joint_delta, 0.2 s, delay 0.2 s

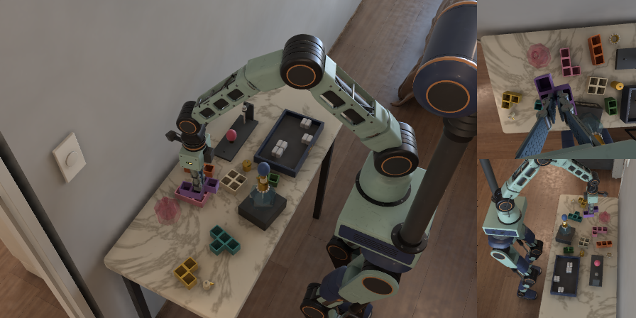R joints -22 38 -4 97 4 44 4, 525 168 178, 0 1 -100, 19 -98 -1, 6. Torso joints 407. Base. Camera -28 911 1395, 31 -56 -77, -88 -47 -2

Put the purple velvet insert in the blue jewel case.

R560447440615550445587494 B500500500
